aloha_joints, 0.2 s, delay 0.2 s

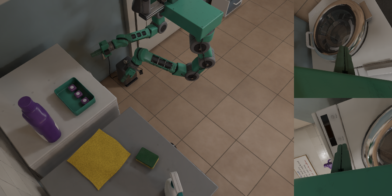R joints 0 -49 29 131 139 35 113, 454 -297 747, 96 -26 -9, -8 5 -100, 0. L joints -46 -24 38 109 126 100 142, 408 -51 644, 69 -15 -71, 57 72 41, 0. Torso joints 38. Base. Camera 967 835 2053, -36 -40 -84, -72 69 -3
[-0.807, -0.418, 0.661, 1.894, 2.191, 1.753, 2.485, 0.00, -0.005, -0.860, 0.501, 2.290, 2.432, 0.602, 1.965, 0.00, 0.038, 0.000, 0.000, 0.000]

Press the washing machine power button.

[-0.806, -0.416, 0.662, 1.892, 2.190, 1.755, 2.484, 0.00, 0.021, -0.672, 0.576, 2.103, 2.518, 0.661, 1.848, 0.00, 0.038, 0.000, 0.000, 0.000]
